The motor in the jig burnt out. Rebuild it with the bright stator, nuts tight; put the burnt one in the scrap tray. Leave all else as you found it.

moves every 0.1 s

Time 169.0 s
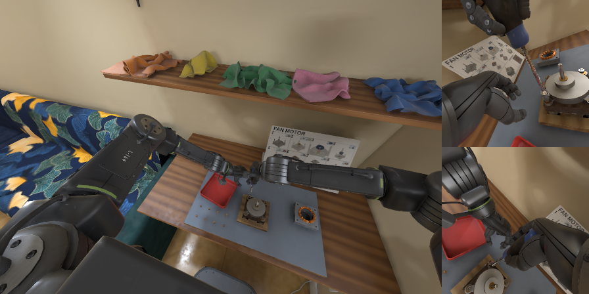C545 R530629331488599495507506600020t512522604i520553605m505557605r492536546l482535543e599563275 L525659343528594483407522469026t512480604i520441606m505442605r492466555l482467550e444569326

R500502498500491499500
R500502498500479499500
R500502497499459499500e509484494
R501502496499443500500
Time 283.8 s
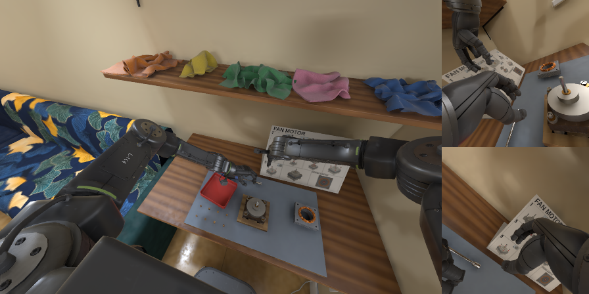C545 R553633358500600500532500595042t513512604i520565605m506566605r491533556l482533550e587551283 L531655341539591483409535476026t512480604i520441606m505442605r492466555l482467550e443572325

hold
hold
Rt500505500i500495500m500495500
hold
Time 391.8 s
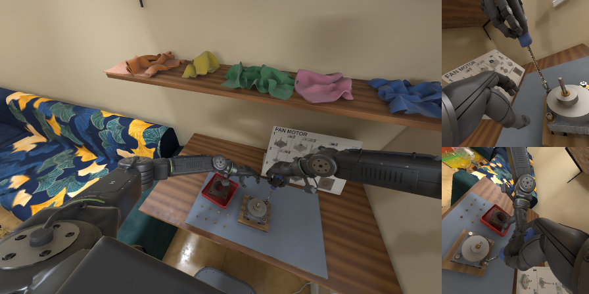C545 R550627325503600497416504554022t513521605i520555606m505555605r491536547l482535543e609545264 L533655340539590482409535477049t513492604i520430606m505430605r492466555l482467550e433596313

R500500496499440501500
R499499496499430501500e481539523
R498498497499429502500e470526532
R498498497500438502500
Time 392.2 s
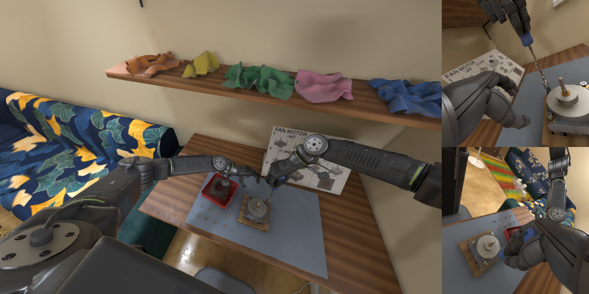C545 R550627324504600498402504483022t513521605i520555606m505555605r491536547l482535543e606559268 L533655340539590482409535477049t513492604i520430606m505430605r492466555l482467550e433596313

R498498498500453501500e471504528
R499499498500472500500
hold
R500499499500495499500
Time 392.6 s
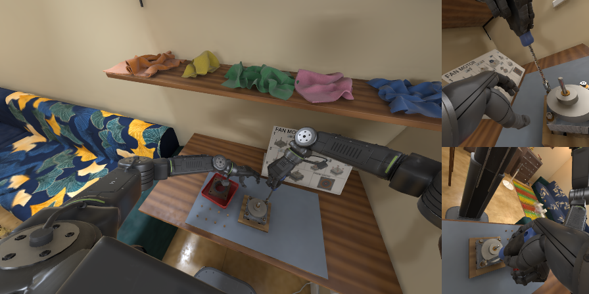C545 R550627324503600499412502452022t513521605i520555606m505555605r491536547l482535543e599560274 L533655340539590482409535477049t513492604i520430606m505430605r492466555l482467550e433596313

hold
hold
R500501498
R499503497500500499500
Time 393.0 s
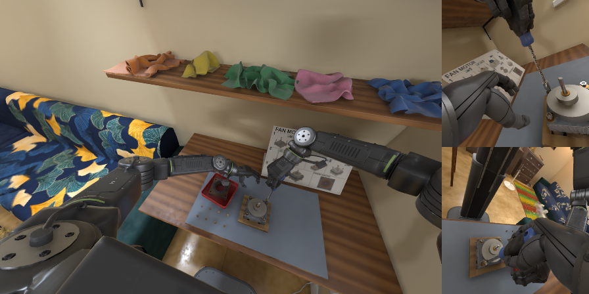C545 R550627324503600499413503452022t513521605i520555606m505555605r491536547l482535543e599560275 L533655340539590482409535477049t513492604i520430606m505430605r492466555l482467550e433596313

R499504497
R499504498500501499500
R500503499500508500500
R500502499501518500500
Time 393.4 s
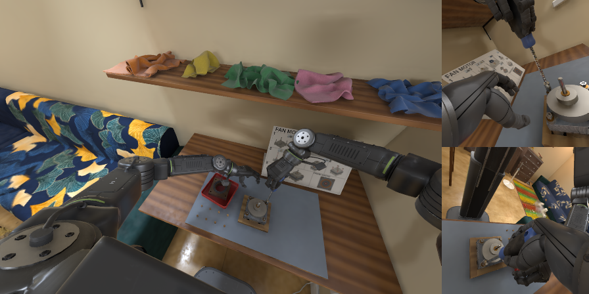C545 R550628324504600499411503455022t513521605i520555606m505555605r491536547l482535543e599560275 L533655340539590482409535477049t513492604i520430606m505430605r492466555l482467550e433596313

R500501500501538500500e521495481
R500501501501557500500
R501501501501571500500e529477470 Le501501499
R501501500501575501500
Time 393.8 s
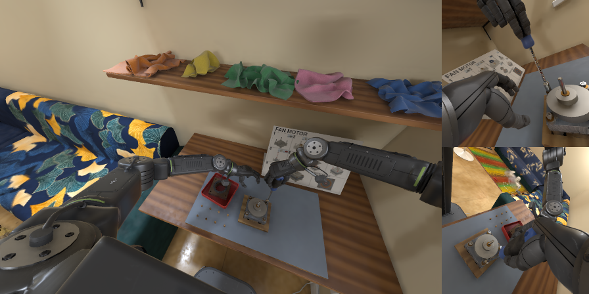C545 R550628324505600497401505515022t513521604i521556606m505556605r491536547l482535543e607557268 L533654340539590482409535477049t513492604i520430606m505430605r492466555l482467550e433596314

R500501500501561502500e508460488
R500500499501543502500
R500501499501529502500
R500501499500523501500
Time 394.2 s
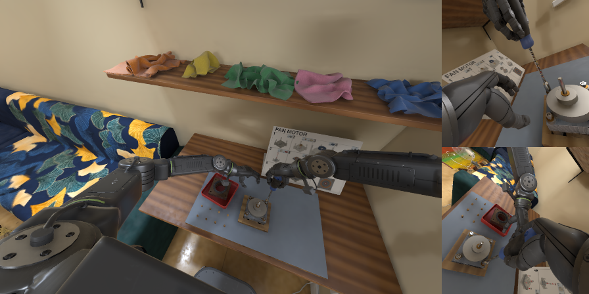C545 R550628325502600497421503561022t513521605i520555606m505555605r491536547l482535543e608544265 L533655340539590482409535477049t513492604i520430606m505430605r492466555l482467550e433597313

R500501499500521500500
R500501498500520500500e472461516
R500501498500520500500e484479509
R499501497499523500500e510513494
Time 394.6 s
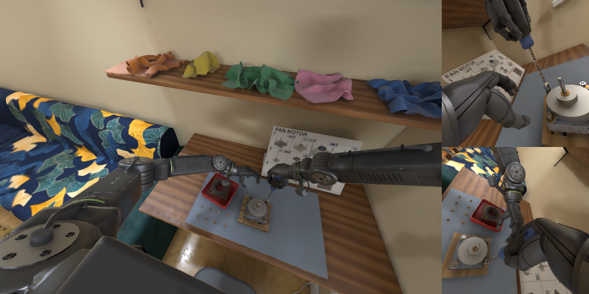C545 R550628325501600496436503577022t513521605i520555606m505555605r491536547l482535543e602533269 L533655340539590482409535477049t513492604i520430606m505430605r492466555l482467550e434597313

R499502498499540500500
R502501500501556500500
R506500502503561500500
R505499502503553500500t503510498i498491498
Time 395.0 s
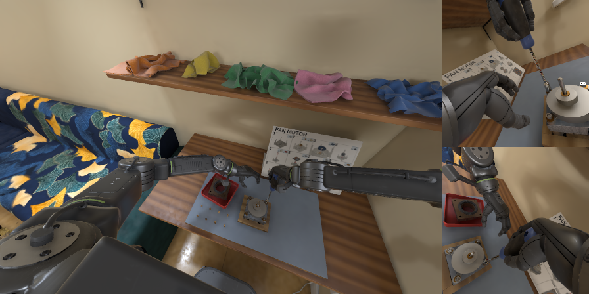C545 R550628325498600496486504599022t512521604i521556606m505556605r491536547l482535543e609547265 L533655341539590482409535477049t513492604i520430606m505430605r492466555l482467550e433596314

R502497501502531500500
R500495500501509500500
R499495499501490499500
R500495498500475499500
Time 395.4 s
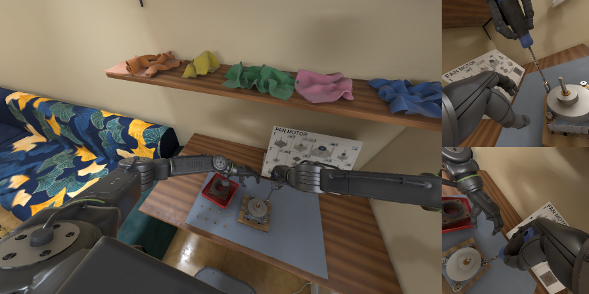C545 R550627325498600497497503600022t513521605i520556606m505555605r491536547l482535543e609551264 L533655340539590482409535477049t513492604i520430606m505430605r492466555l482467550e433596313

R499498497499459500500
R498499497499446500500e494465501
R498499498500445501500e486459508
R500496501502452501500e489474507
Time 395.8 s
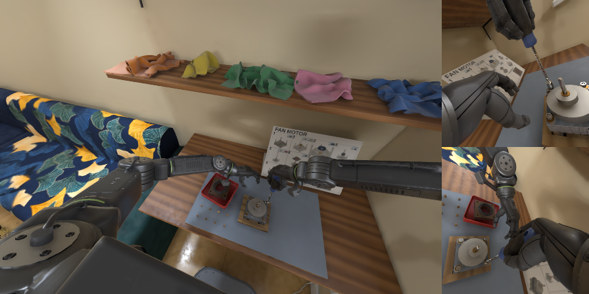C545 R549628323501600494444505583022t513521605i520555606m505555605r491536547l482535543e608543264 L533655340539590482409535477049t513492604i520430606m505430605r492466555l482467550e433596313

R501495503502460501500e501505500
R500497502502463501500e510529494
R499498499500456501500
R499499496500444501500t500510497i499491497
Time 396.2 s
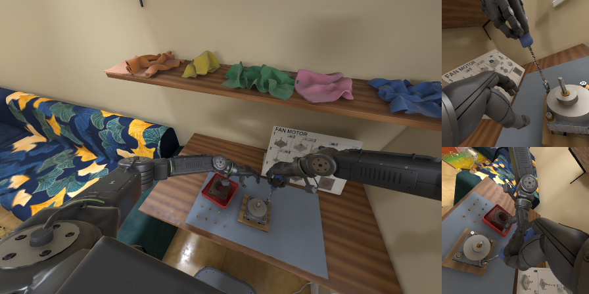C545 R550627325503600496414505550022t513521605i520555606m505555605r491536547l482535543e610547263 L533655340539590482409535477049t513492604i520430606m505430605r492466555l482467550e433596313

R499499496499433501500e489544515
R498499496499427502500e476533527
R498499497499432502500e469520532
R497499497499443502500
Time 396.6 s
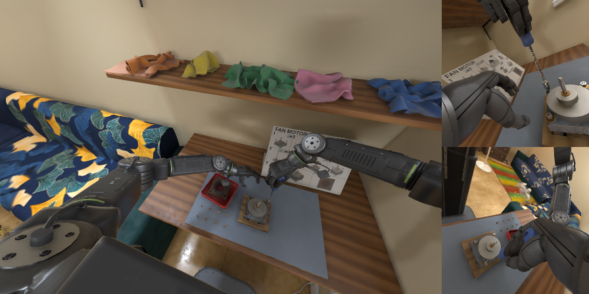C545 R550627324504600498403504477022t512520604i520555606m505555605r491536547l482535543e605559269 L533655340539590482409535477049t513492604i520430606m505430605r492466555l482467550e433596313

R498498498500460501500e475501523
hold
hold
R501499498500497499500
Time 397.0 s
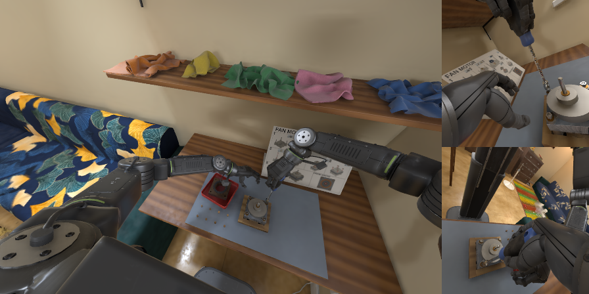C545 R550627323504600500412503452022t512520604i520555606m505555605r491536547l482535543e599559275 L533655340539590482409535477049t513492604i520430606m505430605r492466555l482467550e433596313

hold
hold
R500501499
R500502499499500499500
R500504499
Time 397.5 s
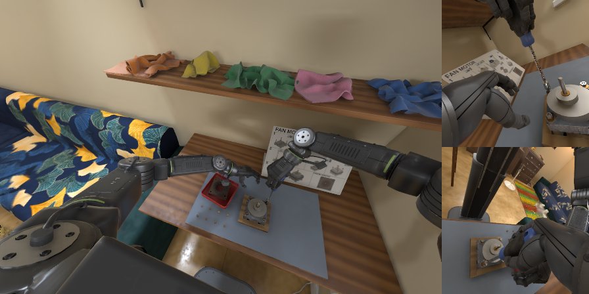C545 R550627323504600499413503451022t512520604i520555606m505555605r491536547l482535543e599559275 L533655340539590482409535477049t513492604i520430606m505430605r492466555l482467550e433596313

R500504499500502499500
R500503499500508500500
R500502499501518500500
R500502499501538500500e521496481
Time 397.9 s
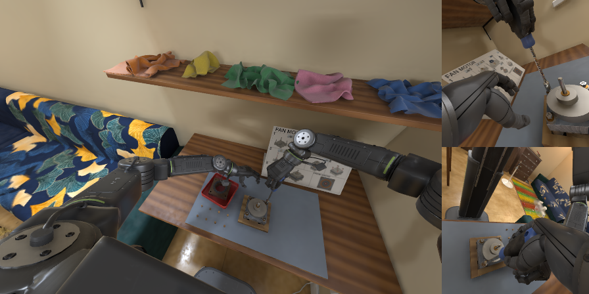C545 R550628324505600498409503458022t512520604i520555606m505555605r491536547l482535543e600560274 L533655340539590482409535477049t513492604i520430606m505430605r492466555l482467550e433596313

R500502500501557500500
R501501501501571500500e530479469 Le502502500
R500501501501574501500
R500501500501560502500e510464486
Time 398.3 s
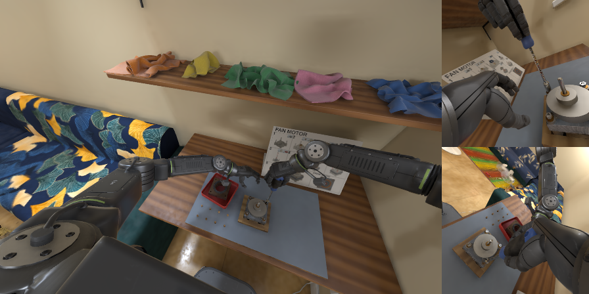C545 R550628325505600496403506525022t513521604i520555606m505555605r491536547l482535543e608554266 L533655340539590482409535477049t513492604i520430606m505430605r492466555l482467550e433597314

R499501499501542502500
R499501499501528502500
R499501499500521501500
R499501499500519500500
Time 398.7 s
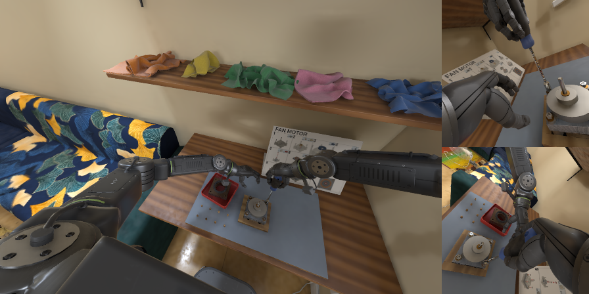C545 R550628325501600496422503562022t512520604i520555606m505555605r491536547l482535543e608543265 L533655340539590482409535477049t513492604i520430606m505430605r492466555l482467550e433597313

R500501499500519500500
R501501498500518500500e473463515
R500501498500518500500e491487505
R498502497499524500500
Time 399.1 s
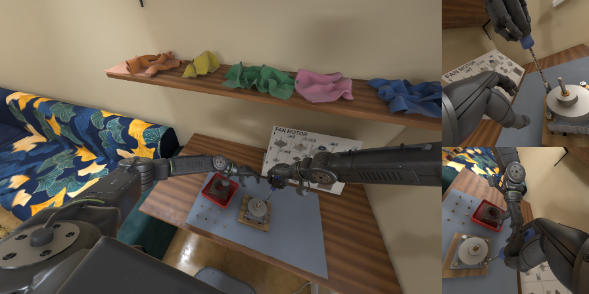C545 R550628325500600495436504577022t512520604i520555606m505555605r491536547l482535543e601532269 L533655340539590482409535477049t513492604i520430606m505430605r492466555l482467550e434597313

R500502498500542500500
R504500500501557500500e524557487
R506500502503561500500e512545496
R504499503503549500500
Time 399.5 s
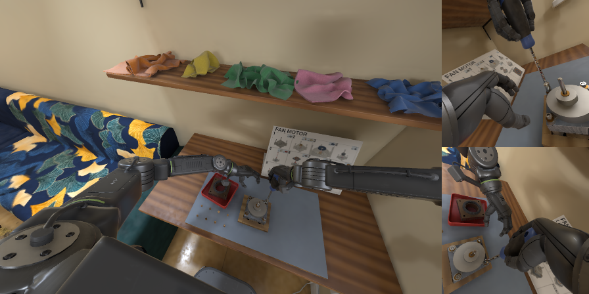C545 R550628325498600495481504598022t512521604i520556606m505556605r491536547l482535543e609547265 L533655341539590482409535477049t513492604i520430606m505430605r492466555l482467550e433597314

R501497502502526500500
R499495500501505500500
R499494499501487500500
R499495498500472499500
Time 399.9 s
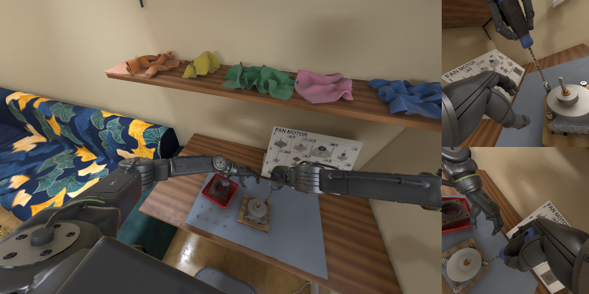C545 R550628325497600497499503600022t512521604i520555606m505555605r491536547l482535543e609550264 L533655340539590482409535477049t513492604i520430606m505430605r492466555l482467550e434597313

R499498496499454499500e498472497
R498499496499444500500e485455507
R499498498500448501500e476451514
R500496502502459501500e483471511
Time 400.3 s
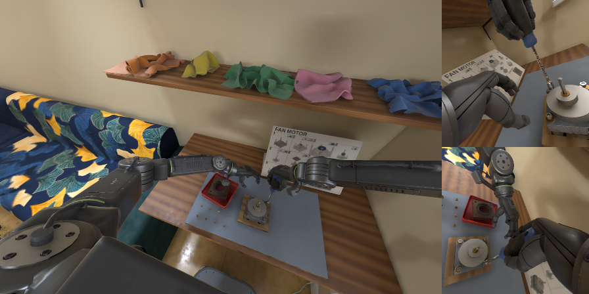C545 R549628323500600493447506585022t512521604i520555606m505555605r491536547l482535543e606539265 L533655340539590482409535477049t513492604i520430606m505430605r492466555l482467550e433597313

R501495504503468501500e502508500
R500497502502471501500
R500498498500468501500
R501499496499457500500
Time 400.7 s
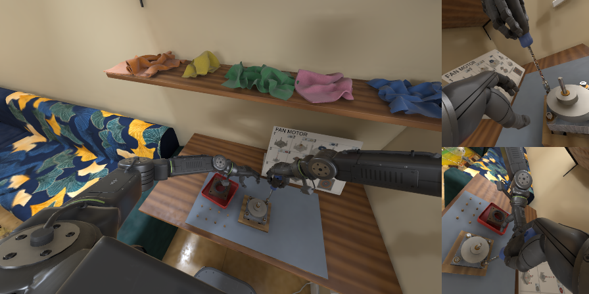C545 R550627325502600496421504561022t512521604i520555606m505555605r491536547l482535543e609544264 L533655340539590482409535477049t513492604i520430606m505430605r492466555l482467550e433597313

R500499496499443500500
R499499497500432501500e485540519
R498499497500428502500
R498499497500435502500
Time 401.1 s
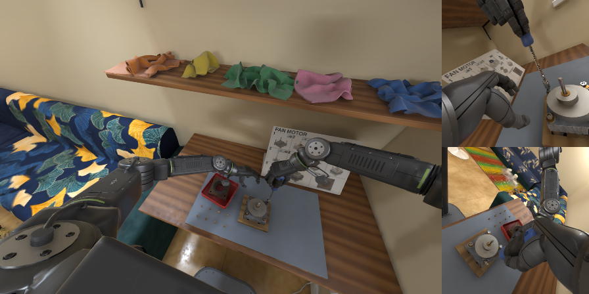C545 R550627324505600497400505498022t512521604i520555606m505555605r491536547l482535543e606558268 L533655340539590482409535477049t513492604i520430606m505430605r492466555l482467550e433597313

R498499497499447501500e469507529
R499499497499466500500
hold
R500499499500493499500
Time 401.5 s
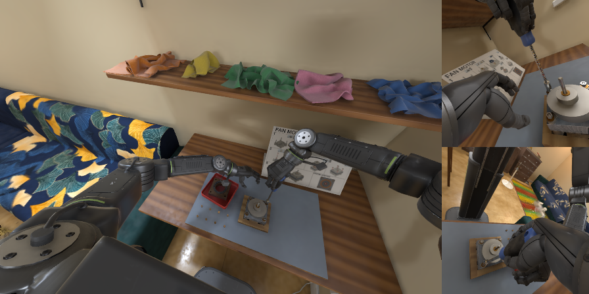C545 R550627323504600498412503453022t512521604i520555606m505555605r491536547l482535543e599560275 L533655340539590482409535477049t513492604i520430606m505430605r492466555l482467550e433597313

hold
hold
hold
R500501499
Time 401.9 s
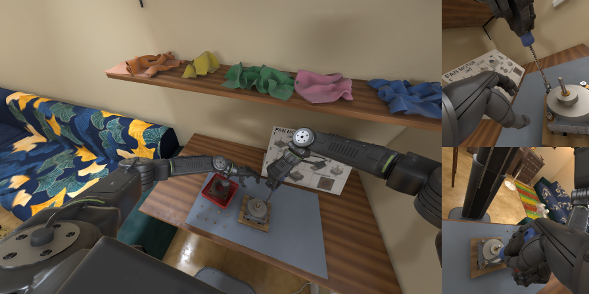C545 R550628323505600498413503451022t512521604i520555606m505555605r491536547l482535543e598560275 L533655340539590482409535477049t513492604i520430606m505430605r492466555l482467550e433597313

R500502499501500500500
R500504499
R500504499501502500500
R500503500500508500500
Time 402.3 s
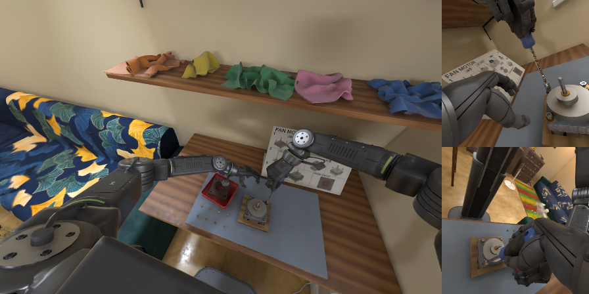C545 R550629324505600499412504452022t512521604i520555606m505555605r491536547l482535543e598560275 L533655340539590482409535477049t513492604i520430606m505430605r492466555l482467550e433597313

R499501500500518500500
R500502500500538500500e520494482
R500502500501557499500
R501501500501571500500e530476469 Le502501501
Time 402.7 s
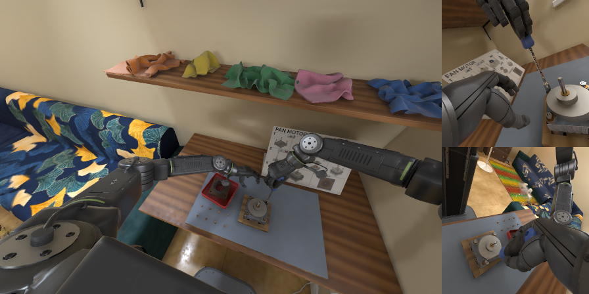C545 R550628324506600497400505494022t512521604i520555606m505555605r491536547l482535543e604558271 L533655340539590482409535477049t513492604i520430606m505430605r492466555l482467550e433597313

R501501500501574501500
R500500499501560502500
R499500499501543502500e500466496
R499501499501529501500
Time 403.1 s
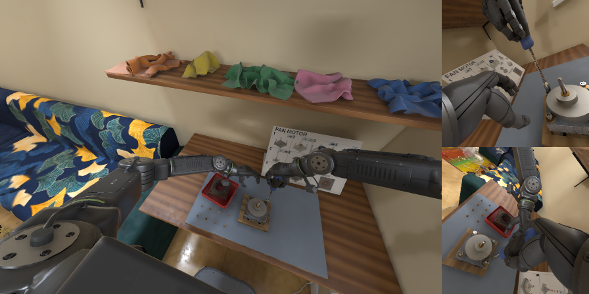C545 R550629325502600496417504555022t513521604i520555606m505555605r491536547l482535543e609548265 L533655341539590482409535477049t513492604i520430606m505430605r492466555l482467550e433597314

R499501499501522501500e484465510
R500501499501520500500
R500501499500519500500e471461517
R501500498500518500500
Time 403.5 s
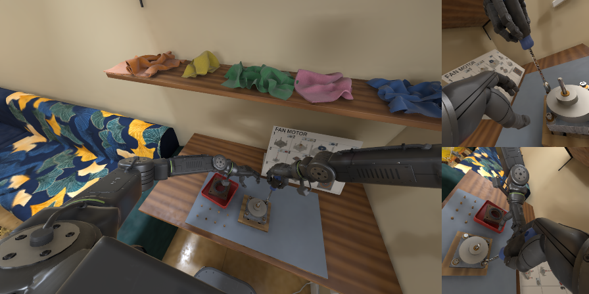C545 R550629325501600496431504572022t513520604i520555606m505555605r491536547l482535543e602534269 L533655340539590482409535477049t513492604i520430606m505430605r492466555l482467550e433597314

R499501498499518500500e502502499
R499502497499529500500
R501501498500549500500
R504500501502560500500
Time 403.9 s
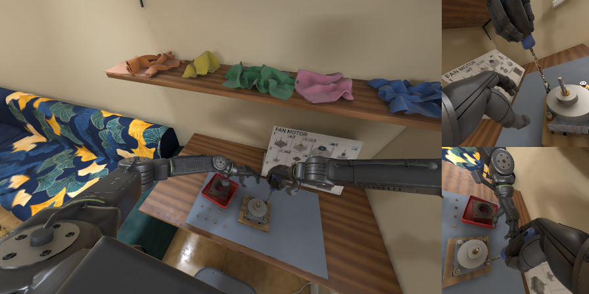C545 R549629324500600494461506592022t511521604i520555606m505556605r491536547l482535543e607540266 L533655340539590482409535477049t513492604i520430606m505430605r492466555l482467550e433597313

R505500502503560500500t503509499m501495498
R503498502503542500500
R501496501502520500500
R499495499501498500500
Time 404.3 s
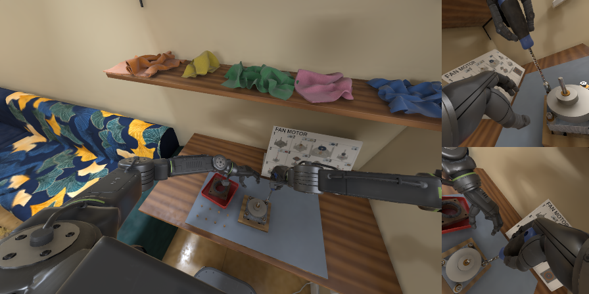C545 R550628325497600497504503600022t513520604i520555606m506555605r491536547l482535543e609552265 L533655340539590482409535477049t513492604i520430606m505430605r492466555l482467550e433596313

R499495499500483500500e502491496
R499496497499467500500e503482494
R499498497498451500500e496467499
R498499497499444500500
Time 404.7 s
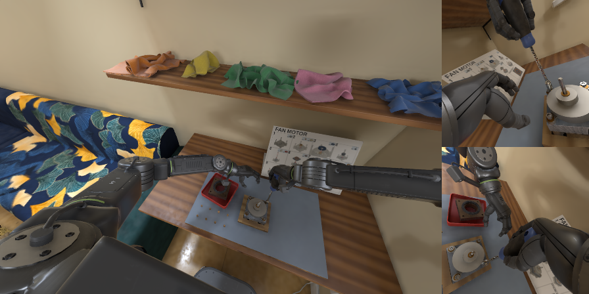C545 R550628324499600494465506594022t513520604i520555606m506555605r491536547l482535543e609547264 L533655340539590482409535477049t513492604i520430606m505430605r492466555l482467550e433596313

R500497500501449500500e482461511
R500496503503458501500e494490505
R500496503502465501500e509522495
R499498500501465501500e517550490
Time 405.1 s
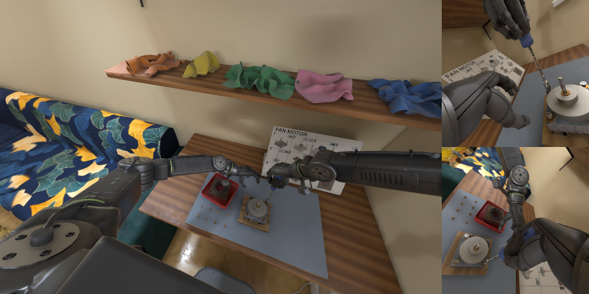C545 R550627325502600495426505567022t513520604i520555606m506555605r491536547l482535543e607541265 L533655340539590482409535477049t513492604i520430606m505430605r492466555l482467550e434596313

R500499497500454501500e513563492
R501499496500441501500
R501499496500430501500
R499498496500426502500e472530530
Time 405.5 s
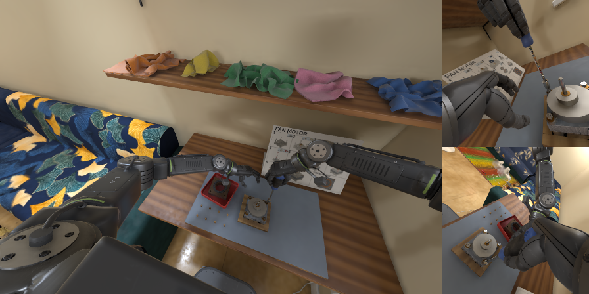C545 R550627324505600497401505509022t513520604i520555606m506555605r491536547l482535543e609557265 L533654340539590482409535477049t513492604i520430606m505430605r492466555l482467550e432596314

R497498497499434502500e467517533
R497499497499447501500
R498500498500466500500
R500502498500482499500
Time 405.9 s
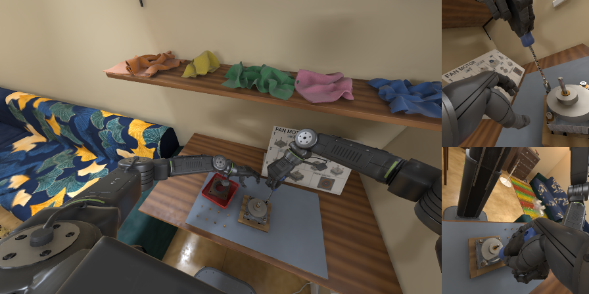C545 R550627324504600499411503455022t513520604i520555606m506555605r491536547l482535543e600563273 L533655340539590482409535477049t513492604i520430606m505430605r492466555l482467550e433596313

R500503498
R500504498500499499500
R500503499500507500500
R500502500500516500500
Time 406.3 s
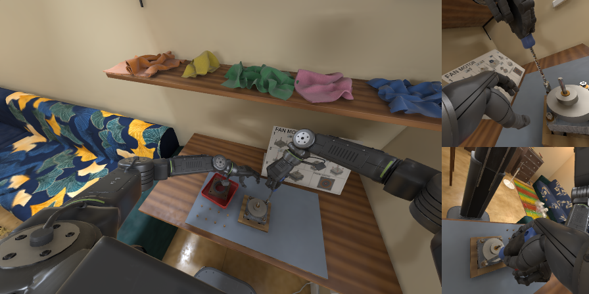C545 R550628324504600499411503455022t513520604i520555606m506555605r491536547l482535543e599564274 L533655340539590482409535477049t513492604i520430606m505430605r492466555l482467550e433596313

R500502500500536499500e519497482
R500502500501556499500
R501501501501570499500t500511498i499492498m499497499e533482466
R501501500501576500500
